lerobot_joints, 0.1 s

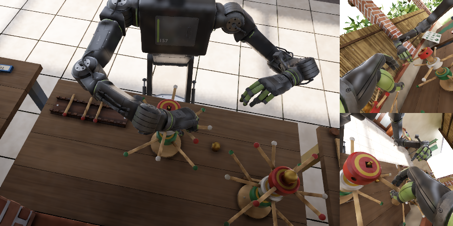R joints 87 16 -72 67 123 -82 -79, 491 41 313, 7 26 -96, -60 78 17, 20, tips 15 29 124, 24 64 125, 7 64 125, -10 41 64, -22 40 57. L joints 12 53 21 118 114 -68 -39, 405 253 370, 39 -55 -74, -30 68 -67, 48, tips 15 -15 125, 24 -78 125, 6 -78 125, -10 -40 66, -22 -39 59. Torso joints 427. Base. Camera 893 -44 1073, -52 3 -85, -2 100 5
{"right_j1.pos": 87.2, "right_j2.pos": 15.7, "right_j3.pos": -72.2, "right_j4.pos": 66.6, "right_j5.pos": 123.5, "right_j6.pos": -82.1, "right_j7.pos": -79.0, "right_grip.pos": 21, "right_thumb_x.pos": 15.1, "right_thumb_y.pos": 29.3, "right_thumb_z.pos": 124.2, "right_index_x.pos": 23.9, "right_index_y.pos": 63.8, "right_index_z.pos": 125.2, "right_middle_x.pos": 6.7, "right_middle_y.pos": 64.2, "right_middle_z.pos": 124.9, "right_ring_x.pos": -9.8, "right_ring_y.pos": 40.8, "right_ring_z.pos": 64.1, "right_little_x.pos": -22.0, "right_little_y.pos": 39.7, "right_little_z.pos": 57.4, "left_j1.pos": 11.8, "left_j2.pos": 53.5, "left_j3.pos": 20.8, "left_j4.pos": 118.2, "left_j5.pos": 114.4, "left_j6.pos": -67.8, "left_j7.pos": -39.3, "left_grip.pos": 50, "left_thumb_x.pos": 15.1, "left_thumb_y.pos": -15.2, "left_thumb_z.pos": 124.6, "left_index_x.pos": 24.1, "left_index_y.pos": -78.0, "left_index_z.pos": 125.4, "left_middle_x.pos": 6.4, "left_middle_y.pos": -78.2, "left_middle_z.pos": 125.0, "left_ring_x.pos": -9.7, "left_ring_y.pos": -39.9, "left_ring_z.pos": 66.0, "left_little_x.pos": -21.5, "left_little_y.pos": -39.0, "left_little_z.pos": 59.4, "t1.pos": 426.8, "forward.pos": 0.0, "left.pos": 0.0, "turn_left.pos": 0.0}

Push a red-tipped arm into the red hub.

{"right_j1.pos": 87.5, "right_j2.pos": 15.8, "right_j3.pos": -71.9, "right_j4.pos": 66.8, "right_j5.pos": 123.6, "right_j6.pos": -82.4, "right_j7.pos": -78.6, "right_grip.pos": 31, "right_thumb_x.pos": 15.1, "right_thumb_y.pos": 24.4, "right_thumb_z.pos": 124.2, "right_index_x.pos": 23.9, "right_index_y.pos": 68.8, "right_index_z.pos": 125.2, "right_middle_x.pos": 6.7, "right_middle_y.pos": 69.1, "right_middle_z.pos": 124.9, "right_ring_x.pos": -9.8, "right_ring_y.pos": 40.7, "right_ring_z.pos": 65.4, "right_little_x.pos": -21.8, "right_little_y.pos": 39.6, "right_little_z.pos": 58.6, "left_j1.pos": 13.4, "left_j2.pos": 54.3, "left_j3.pos": 18.7, "left_j4.pos": 117.5, "left_j5.pos": 113.7, "left_j6.pos": -67.3, "left_j7.pos": -38.7, "left_grip.pos": 40, "left_thumb_x.pos": 15.1, "left_thumb_y.pos": -20.1, "left_thumb_z.pos": 124.6, "left_index_x.pos": 24.1, "left_index_y.pos": -73.1, "left_index_z.pos": 125.4, "left_middle_x.pos": 6.5, "left_middle_y.pos": -73.3, "left_middle_z.pos": 125.0, "left_ring_x.pos": -9.7, "left_ring_y.pos": -39.8, "left_ring_z.pos": 66.0, "left_little_x.pos": -21.3, "left_little_y.pos": -39.0, "left_little_z.pos": 59.5, "t1.pos": 426.8, "forward.pos": 0.0, "left.pos": 0.0, "turn_left.pos": 0.0}
